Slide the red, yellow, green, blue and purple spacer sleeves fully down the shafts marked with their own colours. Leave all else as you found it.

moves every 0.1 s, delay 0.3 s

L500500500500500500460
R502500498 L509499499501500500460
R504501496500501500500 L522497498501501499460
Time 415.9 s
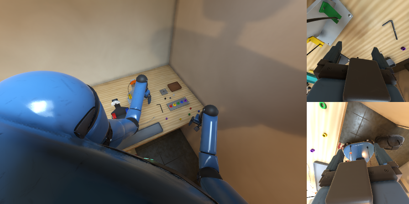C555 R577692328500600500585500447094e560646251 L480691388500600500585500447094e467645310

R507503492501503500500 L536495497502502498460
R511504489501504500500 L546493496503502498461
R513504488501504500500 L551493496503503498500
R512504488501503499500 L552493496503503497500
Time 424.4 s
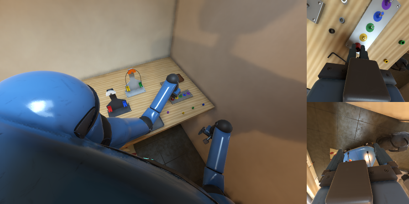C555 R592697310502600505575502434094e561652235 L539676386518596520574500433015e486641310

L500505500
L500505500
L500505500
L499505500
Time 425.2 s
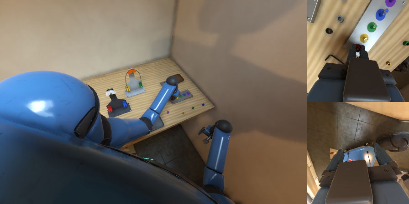C555 R592697310502600505575502434094e561652235 L539681386518596520574500433015e486642309

hold
hold
L500502500500500500510
hold
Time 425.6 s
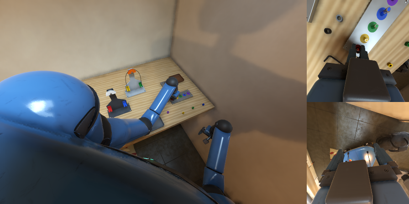C555 R592697311502600505575502434094e561652235 L539682387518596520574500433015e486642309

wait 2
L500501500
hold
L500498500
L500492500
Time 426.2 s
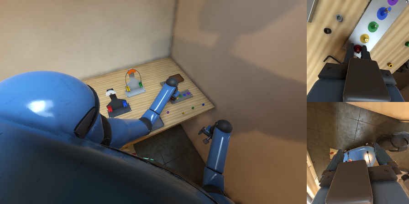C555 R592697311502600505575502434094e561652235 L539683386518596520574500433025e486642309

L500485500
L500479500
L503478493499500500507
L511483479498502502500
L519491465497503504500
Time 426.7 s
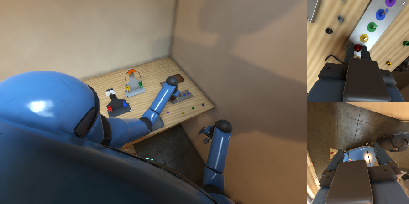C555 R592697310502600505575502434094e561652235 L539679386518596521574500433025e486642309

L524498456496504504500
L525504453496504504500
L524507454496504504500
L520510461496504503500
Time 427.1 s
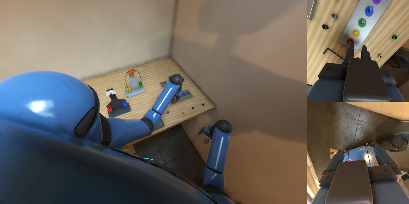C555 R592697310502600505575502434094e561652235 L544672378516597518573500431029e489642307

L514513474497503502500
L507513486498502501500
L503508494
hold
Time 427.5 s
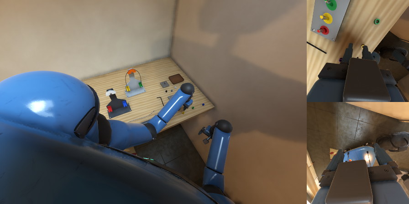C555 R592697311502600505575502434094e561652235 L554675358511599511568500427032e492644300

hold
L500506500
L501512501
L500513501
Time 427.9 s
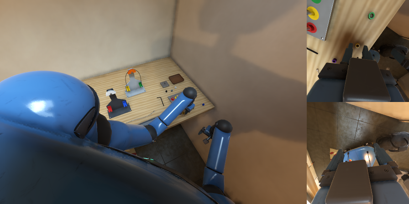C555 R592697310502600505575502434094e561652235 L556679354511599510567500426032e492644299

L500511500
L500508500
L500504500
L500502500
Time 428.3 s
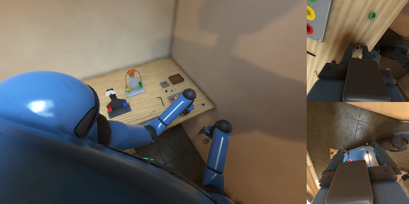C555 R592697310502600505575502434094e561652235 L556683355511599509567500426032e492644298

hold
hold
L500499500500500500468
hold
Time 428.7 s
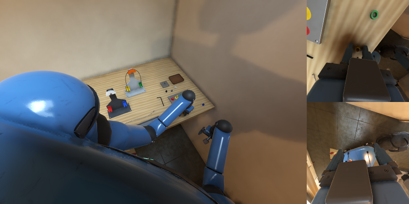C555 R592697310502600505575502434094e561652235 L557685355511599509567500426032e491645298

hold
hold
hold
hold
hold
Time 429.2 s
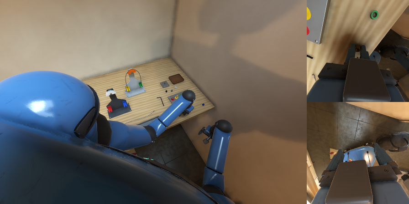C555 R592697310502600505575502434094e561652235 L557685355511599509567500426015e491645298

hold
L500490499
L499480501
L497475508
L495474518
L493481530
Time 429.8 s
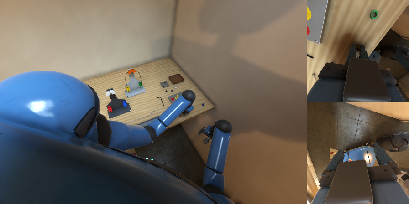C555 R592697310502600505575502434094e561652235 L557684355511599509567500426015e492645298

L491489539
L489493543
L489495543
L490496539
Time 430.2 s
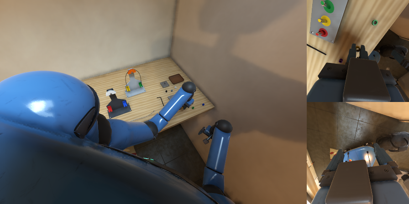C555 R592697311502600505575502434094e561652235 L555674363511599509567500426015e494641304

L491497534
L493500526
L495502518
L497502509
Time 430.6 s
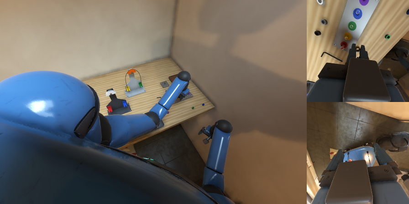C555 R592697310502600505575502434094e561652235 L550671381511599509567499426015e496635315

L499500503
hold
hold
hold
